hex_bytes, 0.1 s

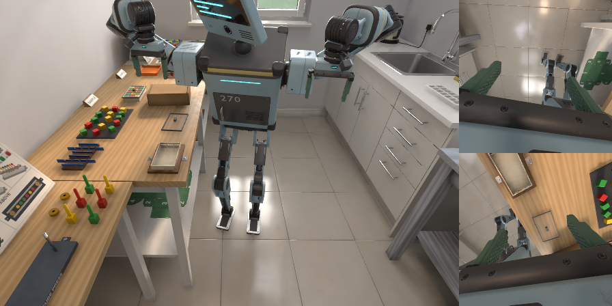R -293 358 972, 0 100 0, -97 0 23, 101. L 330 376 826, 0 100 0, -98 0 19, 110. Base. Camera 675, 0 60 80, 100 -1 0

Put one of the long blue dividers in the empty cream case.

88D89B8788018008BD2E8800800800800800800000800800800
